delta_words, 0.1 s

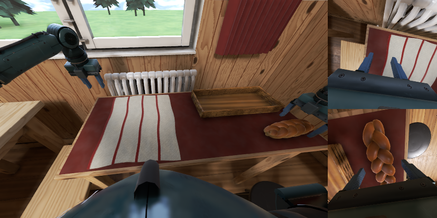R 563 365 291, 1 100 -1, 20 -1 -98, 104. L -325 281 455, -2 98 19, 100 0 8, 51. Base. Head -6 44. Camera 426, 0 69 72, 100 0 0

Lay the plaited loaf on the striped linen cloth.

R down 5 tipaway 0 close 3 B500500500
